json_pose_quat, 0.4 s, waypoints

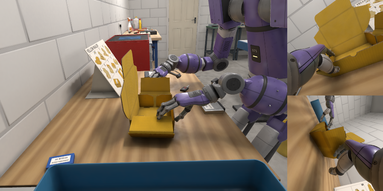R 460 -187 863, 72 16 -68, 26 84 47, 43, tips 15 18 124, 21 76 126, 4 76 125, -12 76 122. L 437 124 858, 35 -17 -92, -92 12 -38, 56, tips 18 -38 125, 21 -104 125, 6 -113 124, -14 -113 120. Base. Camera 650 695 1210, -16 -90 -39, -98 19 -4
{"right": {"position": [0.460, -0.187, 0.863], "rotation": [0.361, 0.217, 0.889, 0.178], "gripper": 0.043, "thumb": [0.015, 0.018, 0.124], "index": [0.021, 0.076, 0.126], "middle": [0.004, 0.076, 0.125], "ring": [-0.012, 0.076, 0.122]}, "left": {"position": [0.437, 0.124, 0.858], "rotation": [0.080, -0.639, 0.743, -0.185], "gripper": 0.056, "thumb": [0.018, -0.038, 0.125], "index": [0.021, -0.104, 0.125], "middle": [0.006, -0.113, 0.124], "ring": [-0.014, -0.113, 0.120]}, "base": [0.000, 0.000, 0.000]}

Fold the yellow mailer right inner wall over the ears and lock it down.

{"right": {"position": [0.473, -0.148, 0.880], "rotation": [0.361, 0.237, 0.869, 0.241], "gripper": 0.056, "thumb": [0.015, 0.012, 0.124], "index": [0.021, 0.082, 0.126], "middle": [0.004, 0.084, 0.125], "ring": [-0.012, 0.083, 0.122]}, "left": {"position": [0.436, 0.124, 0.850], "rotation": [0.064, -0.641, 0.744, -0.176], "gripper": 0.055, "index": [0.021, -0.106, 0.124], "middle": [0.005, -0.111, 0.124], "ring": [-0.013, -0.102, 0.124]}}
